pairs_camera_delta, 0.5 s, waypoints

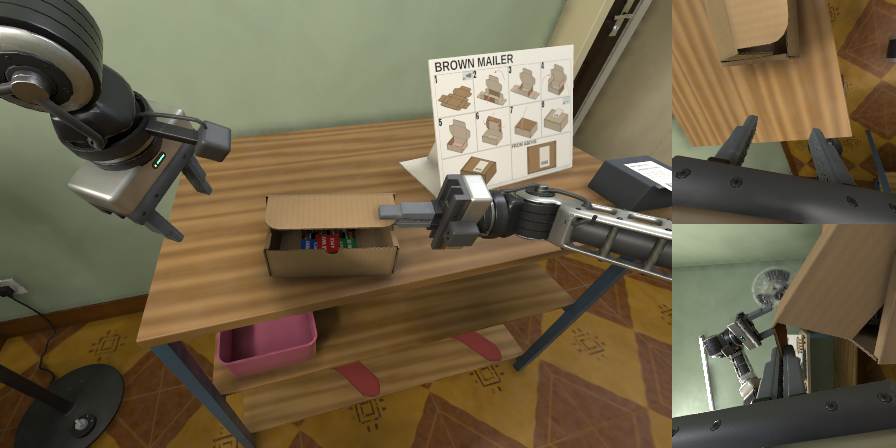R 72 -12 408, -100 1 -1, 0 62 79, 2. L -190 -20 368, -2 44 90, -31 85 -42, 62. Base. Head 0 42. Camera 413, 0 -74 -67

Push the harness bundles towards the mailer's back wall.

R: position x=+0 y=-40 z=-16 rotation rx=-42.2 ry=+0.1 rz=-0.6 grip=-2 | L: position x=+60 y=+13 z=-29 rotation rx=+4.6 ry=+10.9 rz=+25.9 | base forward=+0 left=+0 turn_left=+0.0 | head pan=-0.6 tilt=+0.0
